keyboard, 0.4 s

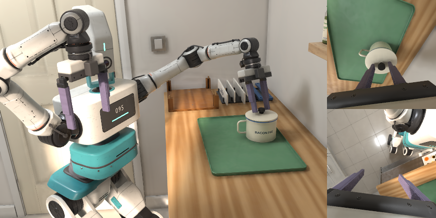R -232 353 899, 0 100 0, 54 0 84, 128. L 362 528 1306, 13 94 -31, 92 0 40, 50. Base. Camera 658, -2 36 93, 100 7 0

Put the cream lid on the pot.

L> a7 r45 w3 z40
